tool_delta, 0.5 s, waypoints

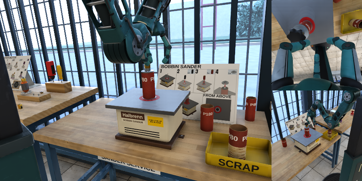R 62 106 792, 1 100 0, 34 0 -94, 57, tips 0 -30 150, 35 20 152, -34 20 152. Base. Camera 1168, -2 27 96, 100 8 0

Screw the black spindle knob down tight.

R472474500499499500509t500486504i500500500m500500500 B500500500
